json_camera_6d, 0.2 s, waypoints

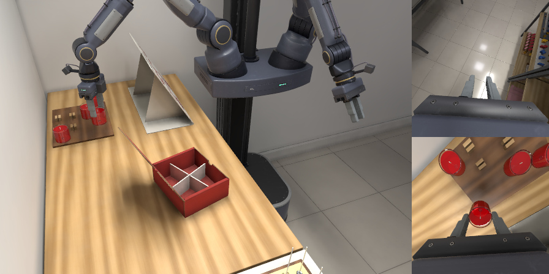R -396 -101 1198, 0 82 58, 18 -57 81, 53. L 508 -67 1099, 36 93 11, -78 36 -51, 26. Base. Camera 726, 0 -82 -58
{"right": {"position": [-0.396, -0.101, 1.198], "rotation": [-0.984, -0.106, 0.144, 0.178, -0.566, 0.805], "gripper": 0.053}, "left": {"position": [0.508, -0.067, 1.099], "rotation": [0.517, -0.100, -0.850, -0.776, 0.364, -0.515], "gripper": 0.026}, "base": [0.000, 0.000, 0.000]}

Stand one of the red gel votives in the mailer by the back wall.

{"right": {"position": [-0.317, -0.089, 1.145], "rotation": [-0.984, -0.104, 0.144, 0.178, -0.568, 0.803], "gripper": 0.040}, "left": {"position": [0.508, -0.066, 1.099], "rotation": [0.526, -0.100, -0.844, -0.775, 0.352, -0.525], "gripper": 0.026}, "base": [0.000, 0.000, 0.000]}
